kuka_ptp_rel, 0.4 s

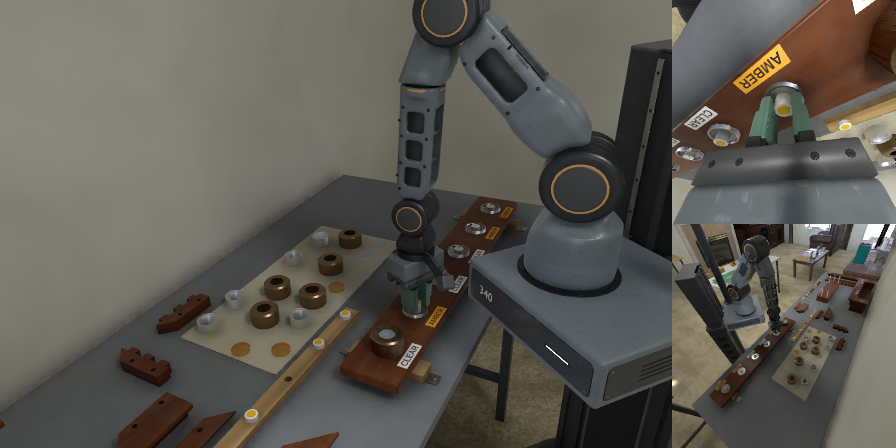R joints 46 34 143 3 3 28, 240 -186 868, 0 0 -100, 97 23 0, 20. Torso joints 587. Base. Camera 657 584 1474, -29 -85 -45, -93 36 -6

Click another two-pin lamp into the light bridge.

PTP_REL {A1 -0.04, A2 1.37, A3 -0.50, A4 0.98, A5 -0.83, A6 -0.94}
GRIP(8.2)
